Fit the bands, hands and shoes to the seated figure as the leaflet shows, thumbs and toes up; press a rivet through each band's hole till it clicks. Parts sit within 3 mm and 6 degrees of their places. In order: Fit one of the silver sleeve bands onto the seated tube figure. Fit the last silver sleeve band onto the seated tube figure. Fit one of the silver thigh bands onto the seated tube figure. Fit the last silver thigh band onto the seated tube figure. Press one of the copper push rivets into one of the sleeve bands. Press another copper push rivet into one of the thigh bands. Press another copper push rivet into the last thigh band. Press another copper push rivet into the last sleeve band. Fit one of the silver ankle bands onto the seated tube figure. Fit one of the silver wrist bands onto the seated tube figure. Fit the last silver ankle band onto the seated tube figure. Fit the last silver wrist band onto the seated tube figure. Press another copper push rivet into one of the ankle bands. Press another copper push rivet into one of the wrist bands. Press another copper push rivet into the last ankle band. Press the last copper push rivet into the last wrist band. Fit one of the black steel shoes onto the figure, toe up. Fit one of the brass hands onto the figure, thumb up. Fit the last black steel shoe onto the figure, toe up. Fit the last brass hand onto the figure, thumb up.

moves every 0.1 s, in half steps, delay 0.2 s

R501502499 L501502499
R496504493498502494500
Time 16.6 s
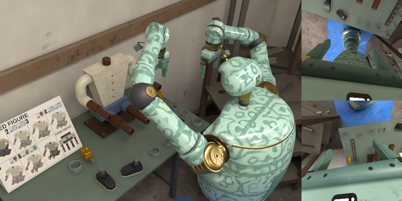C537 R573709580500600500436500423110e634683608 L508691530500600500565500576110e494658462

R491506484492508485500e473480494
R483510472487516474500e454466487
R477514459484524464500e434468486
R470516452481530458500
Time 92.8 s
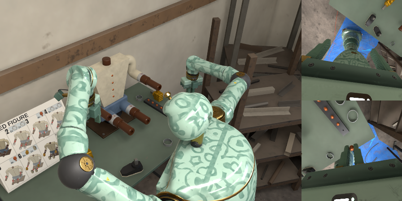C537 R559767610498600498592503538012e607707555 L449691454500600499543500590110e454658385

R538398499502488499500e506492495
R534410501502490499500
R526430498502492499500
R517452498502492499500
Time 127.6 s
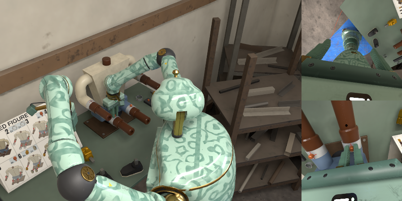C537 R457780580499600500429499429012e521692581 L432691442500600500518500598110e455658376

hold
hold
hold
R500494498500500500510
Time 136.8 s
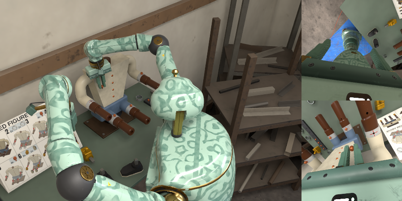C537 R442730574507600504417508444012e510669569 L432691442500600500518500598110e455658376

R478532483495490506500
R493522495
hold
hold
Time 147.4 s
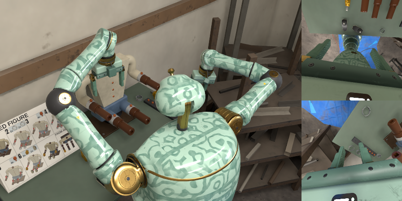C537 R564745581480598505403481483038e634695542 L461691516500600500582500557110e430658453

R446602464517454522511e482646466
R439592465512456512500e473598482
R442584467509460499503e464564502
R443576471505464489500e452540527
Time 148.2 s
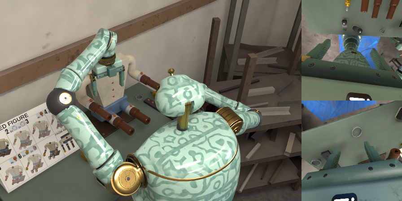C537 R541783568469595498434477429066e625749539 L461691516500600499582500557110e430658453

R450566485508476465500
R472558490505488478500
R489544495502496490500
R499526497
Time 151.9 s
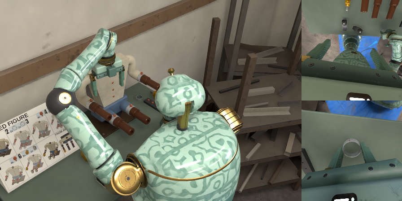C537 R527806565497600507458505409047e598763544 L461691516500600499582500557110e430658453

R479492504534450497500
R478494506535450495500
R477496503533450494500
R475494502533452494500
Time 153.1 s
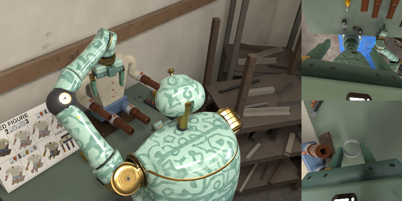C537 R510800566472572563557566450047e598765543 L460691516500600499582500557110e430658453

R468488489544462484500
R467488486544464484500
R468486484546466483500
R466484483546466483500
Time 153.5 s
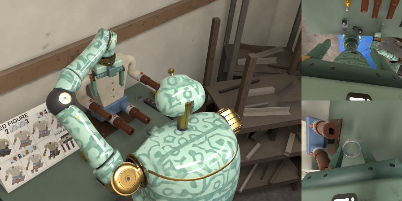C537 R504797564460554574574567491047e596763545 L461691516500600499582500557110e430658453

R465484481547468481500e474490515
R465484481549470482500e471490516
R465484479549472482500e470492514
R465486479551474482500e469492513
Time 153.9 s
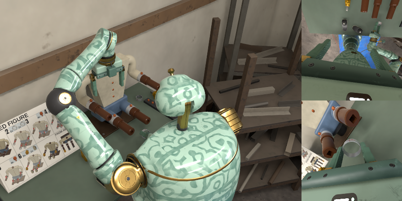C537 R496793561447534578580551532047e591762547 L461691516500600499582500557110e430658453

R464484478551476482500
R465484481548478483500
R468486484544482484500
R475492487534486486500
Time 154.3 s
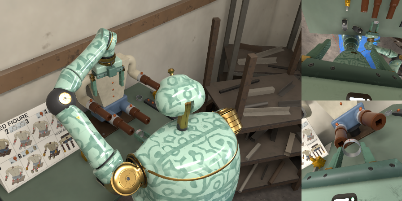C537 R488789556436512576576523561047e584761550 L461691516500600499582500557110e430658453

R482494492523490492500
R491498496512494497500
hold
hold
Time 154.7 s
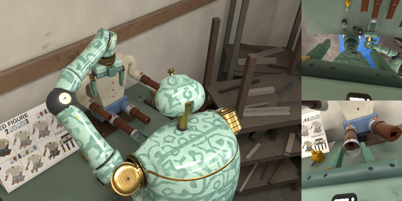C537 R483787554429501571571501570047e579759551 L461691516500600499582500557110e430658453

hold
R497502501500500500490
R494502504
R493502506
R492502508
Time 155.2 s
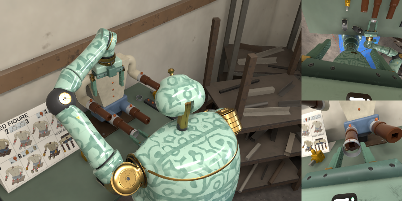C537 R483787554429501571571501571047e578759552 L461691516500600499582500557110e430658453

R492502508
R491502507
R491502507
R492502508
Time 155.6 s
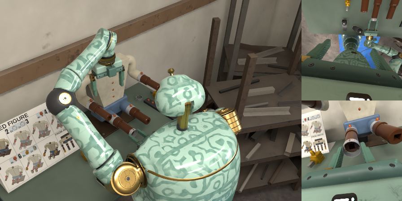C537 R481787556429501571571501571047e577758552 L461691516500600499582500557110e430658453

R496502505
R497502501499498497500
R500502500
R500502500500500500500
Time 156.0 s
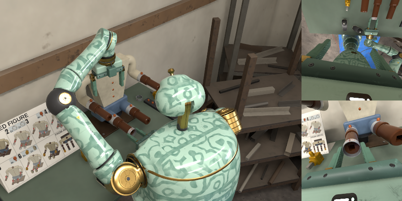C537 R480787557429501570570501571047e576758552 L461691516500600499582500557110e430658453

hold
hold
R490502509
R475502522
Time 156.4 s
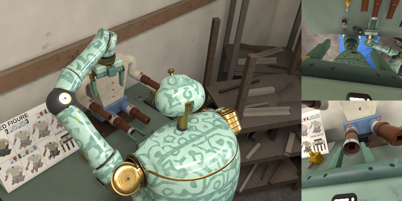C537 R479787557429501570570500571047e576758552 L461691516500600499582500557110e430658453

R464502535
R459502541
R459502541
R460502538
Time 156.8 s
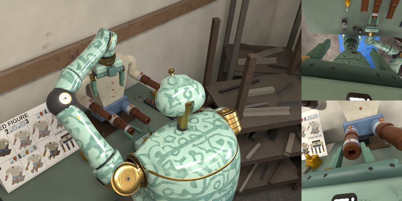C537 R474787563429501570570501571047e573757553 L461691516500600499582500557110e430658453

R470500529
R479502519
R488500512
hold
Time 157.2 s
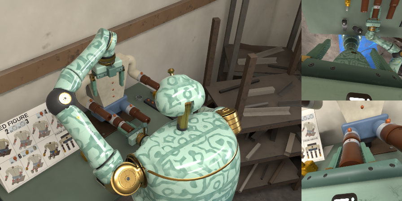C537 R466787570429501570570501571047e567755554 L460691516500600499582500557110e430658453

hold
hold
R500502500
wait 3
R500502500500500500519
R499502502
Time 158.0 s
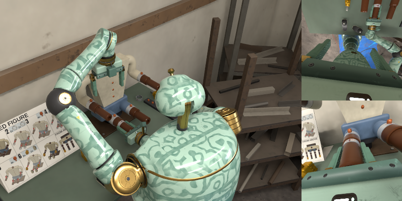C537 R466787571429501570570501571047e566754554 L461691516500600499582500557110e430658453

hold
hold
R503502497
R515502485
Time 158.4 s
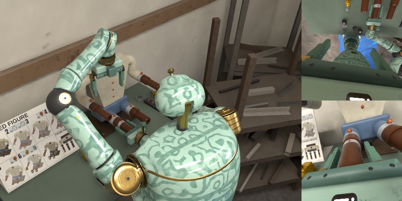C537 R465787571429501570570501571066e566754554 L460691516500600499582500557110e430658453

R530502469
R549500451
R562500440502500501500
R562502440e545514491
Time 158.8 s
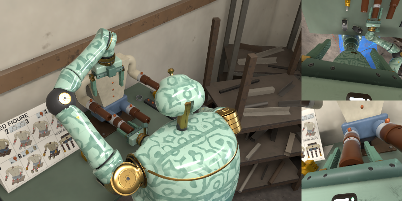C537 R469787568429502570570501571066e569755554 L460691516500600499582500557110e430658453

R552502448e535510493
R530500469
hold
hold
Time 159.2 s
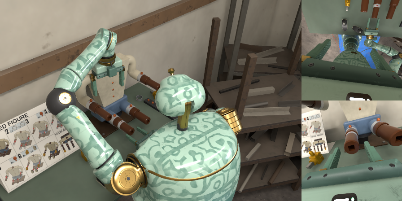C537 R481787556429501570570500571066e578758552 L461691516500600500582500557110e430658453

hold
hold
hold
R501504498
hold
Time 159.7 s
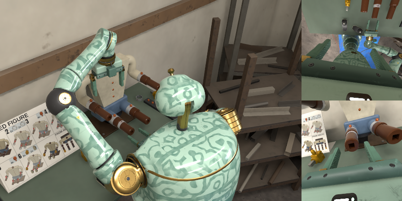C537 R482787555429501570570500571066e579759551 L461691516500600499582500557110e430658453

hold
hold
R520502504492502492500
R542504513483504484500
R568504535476510475500
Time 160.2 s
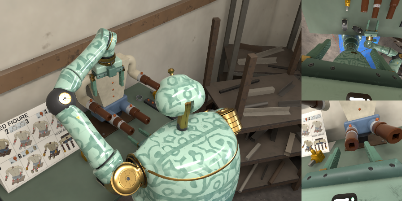C537 R482787555429501570570500571066e579759551 L461691516500600499582500557110e430658453

R584504557470516468500
R593502574467520464500e575428527
R594502585465522464497e570418525
R591502593466524466500e567418517
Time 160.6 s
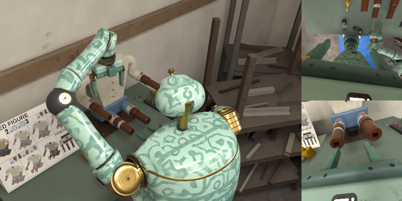C537 R496788562436525573575499566066e592752555 L461691516500600500582500557110e430658453

R590502596466524468497e559422510
R583506600465522470500e548428505
R576510604466520473500e533438503
R565510608466518477500
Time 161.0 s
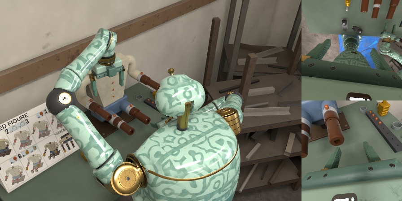C537 R515788581457556571584495555062e606735559 L461691516500600500582500557110e430658453

R558512609467516482500
R552514609467514486500
R548516607467512490500
R545516604470510494500
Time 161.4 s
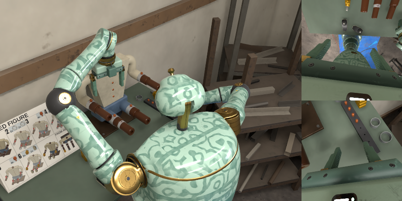C537 R529790604477578558589493545062e610724560 L461691516500600500582500557110e430658453

R541516598475508498500
R533520581480506500500
R524524562487504501500
R512530538492500499500
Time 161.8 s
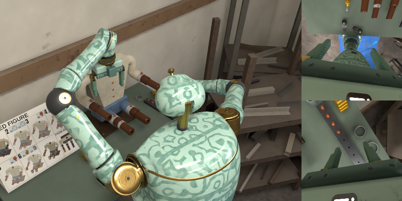C537 R539793627484590541592498539062e603723563 L461691516500600500582500557110e430658453

R505534519
R501524509
hold
hold
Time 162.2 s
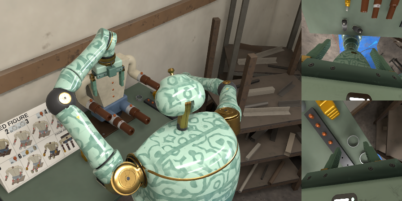C537 R542798637484593534592502538062e595726564 L461691516500600500582500557110e430658453

hold
R501502498498510504500
R500504500496524509500
R500504500495536513500
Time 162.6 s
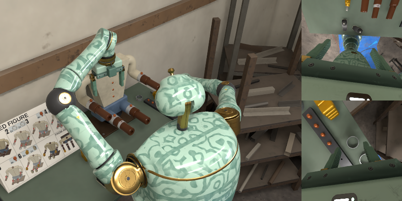C537 R542799637484593534592501538062e594727564 L461691516500600499582500557110e430658453

R500504500495546517500
R499504502494554519500
R501504503491558520500e494494504
R500504500491558520500
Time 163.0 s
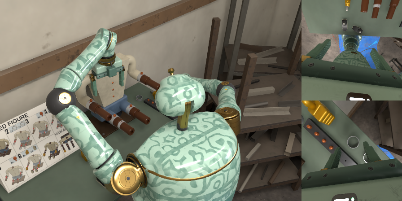C537 R542800637484592535598511514062e594727564 L461691516500600499582500557110e430658453

R502502501493558521500
R502504501493558521500
R499504502491558522500
R499504502491558522500
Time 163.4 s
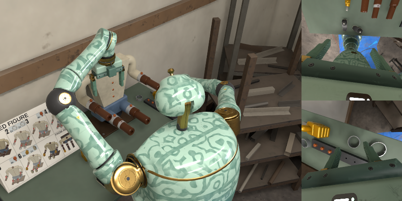C537 R542800637485592535592526471062e594727565 L460691516500600499582500557110e430658453

R500504500491558520500
R500504500493558521500
R499504502493558521500
R499504502491558520500e493494501
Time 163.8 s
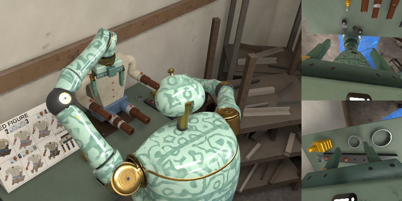C537 R542801638486593535566535434062e593727565 L461691516500600499582500557110e430658453

R500504500491558522500
R500504500491558522500
R500506500491558520500
R500506500493558521500
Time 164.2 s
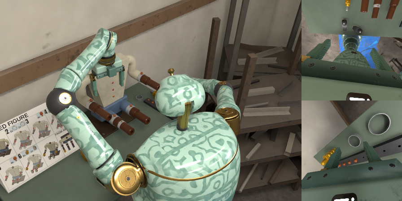C537 R541802638486593535526537411062e592727565 L460691516500600499582500557110e430658453

R501506503493558521500
R499504502491558522500
R498504499491558522500e495494502
R498506499491558520500
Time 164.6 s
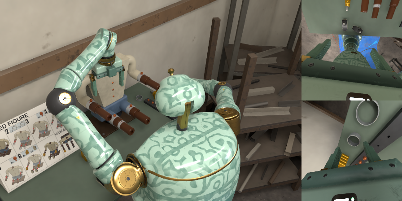C537 R542803639487593535480532407062e591728565 L461691516500600499582500557110e430658453

R500506500491556520500
R500506500491556520500
R500506500491558520500
R498508499491556520500
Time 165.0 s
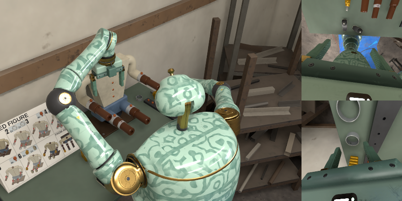C537 R541803639487593533438519423062e589728565 L461691516500600499582500557110e430658453

R500508500492550518500
R500508500495538513500
R500506500496526509500
R500504500498514506500
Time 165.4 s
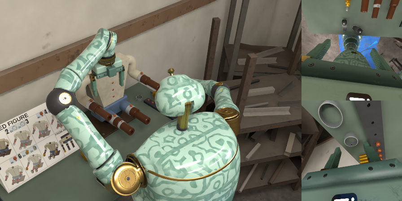C537 R541805639487594532411503454062e588729565 L461691516500600499582500557110e430658453

hold
hold
R501500498502488496500
R501498498504476491500
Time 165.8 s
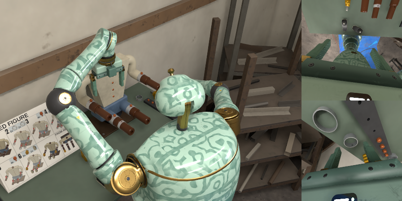C537 R541805639486594532406498466062e587729565 L461691516500600499582500557110e430658453

R501496498505464487500e504490502
R501494498506452485500
R501496498508444482500
R502498496509442480500
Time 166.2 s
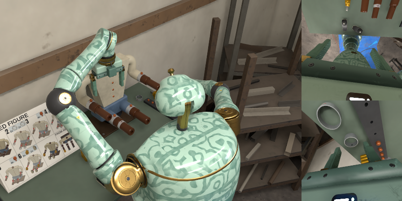C537 R541805639487594532413504451062e588729565 L461691516500600499582500557110e430658453

R503496497509440480500
R503496497509440480500
R501498498509442480500
R501498498509442480500
